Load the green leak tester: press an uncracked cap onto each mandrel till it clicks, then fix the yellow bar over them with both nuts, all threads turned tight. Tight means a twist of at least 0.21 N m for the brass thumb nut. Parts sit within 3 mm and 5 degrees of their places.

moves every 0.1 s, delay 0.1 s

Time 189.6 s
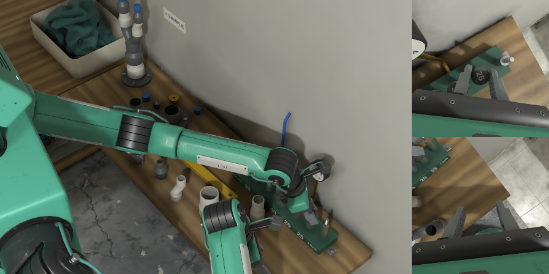C546 R528821456542590508519500402054e511787361 L564843505546589499498500400031e450789531

L498504500
hold
hold
L498500500
L498497500
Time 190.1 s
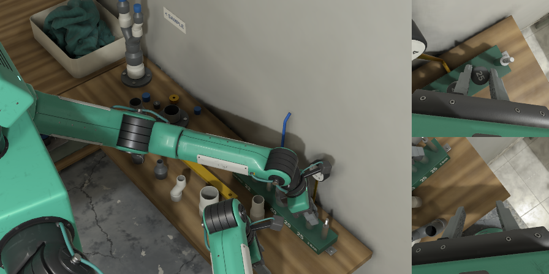C546 R528821456542591508519500402054e511787361 L564843505545589499497500400031e450789532

hold
hold
L499496500500500500510
L499496500500500500509
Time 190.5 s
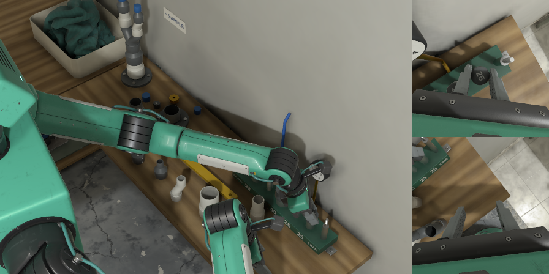C546 R529821456542591508519500402054e511787361 L564843505545589499497500400031e450789532

L498497500
hold
L497498501
L492489503
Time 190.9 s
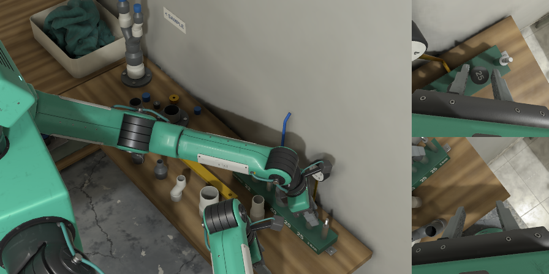C546 R528821456542591508519500402054e511787361 L564842505545589499497500400040e450789532

L484478506500498500500
L475472516500492500500
L469472524499485500500e483501530
L466476531499481501500e481499532
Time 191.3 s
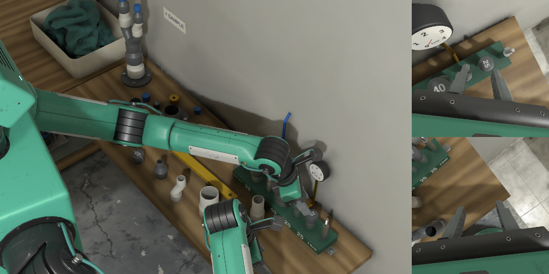C546 R528821456542591508519500402054e511787361 L557833510545589502505500400040e446790539

L464480535500480501500
L464485537500480501500e478499530
L464488539500480500500e478495532
L464491541500480500500
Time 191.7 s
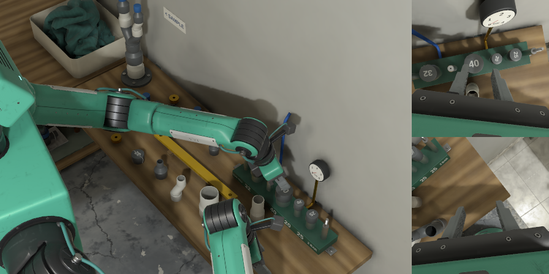C546 R528821456542591508519500402054e511787361 L542825524542589514533500406040e437791552

L464494541500481501500
L464496541500481501500e476496525
L464497540500480500500e476491527
L464498541500480500500e475494523
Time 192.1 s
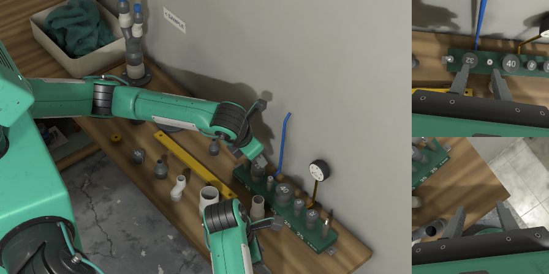C546 R528821456542591508519500402054e511787361 L527823541537589526558500419040e426790564

L464499541500480501500e476492523
L465500541500481501500e476488524
L466501540500481500500e475491520
L465503540500481500500
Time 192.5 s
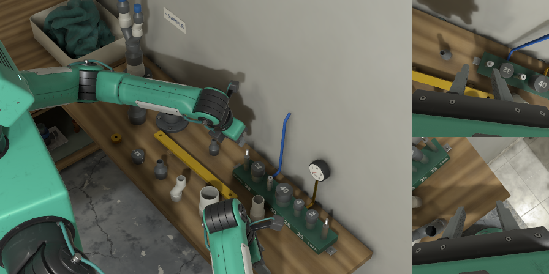C546 R528821456542591508519500402054e511787361 L512823558528590535579500439040e414786575

L465504540500480501500e475493516
L465505539500480501500e476488517
L466505540500480500500e476490515
L465507539500481500500
